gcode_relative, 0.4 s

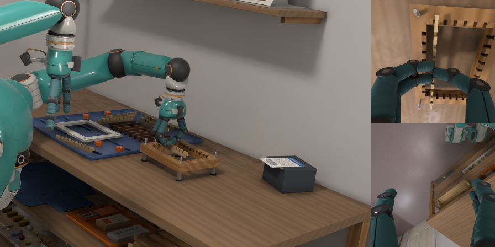R 292 -329 270, 0 0 -100, 0 100 0, 126, tips 0 -75 146, 12 74 147, -12 74 147. L 561 149 76, -1 3 -100, 81 59 1, 0, tips 0 8 129, 12 -7 130, -12 -7 130. Base. Camera 496 -1645 637, 6 96 -26, 99 -3 11

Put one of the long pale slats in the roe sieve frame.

T2 G91 G1 X-0.5 Y-0.1 Z-15.0 A0.7 B0.5 C0.0 S0.0
